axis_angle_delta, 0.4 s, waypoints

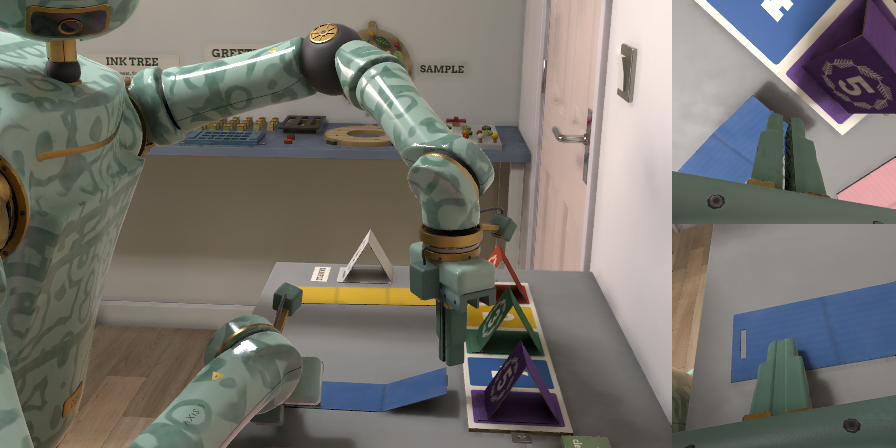R 422 -14 709, -2 83 -56, 100 2 0, 0. L 617 15 755, 4 1 -100, 51 -86 1, 4. Base. Camera 583 -962 1200, -10 95 -29, 99 10 0

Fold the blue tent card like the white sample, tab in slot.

right position: 0.0 0.0 -0.5; rotation: -0.91 0.40 -0.07 0.8; gripper: 0.0
left position: 1.2 0.0 -0.5; rotation: -0.04 0.05 1.00 35.9; gripper: 0.7
base: 0.0 0.0 0.0
